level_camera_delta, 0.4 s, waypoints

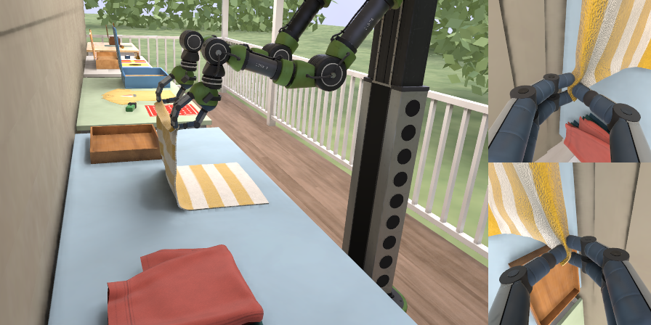R -291 318 1539, -69 69 -22, -66 -72 -21, 0, tips 0 -11 144, 12 3 146, -12 3 146. L -183 319 1199, -69 69 -22, 66 72 21, 0, tips 0 10 144, 12 -3 146, -12 -1 145. Base. Camera 598, 1 34 94, 100 -4 0

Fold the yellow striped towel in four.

R520545509500500501500t500532479i500475484m500475484 L522544505499500502500t500470481i500524485m500524485 B500500500
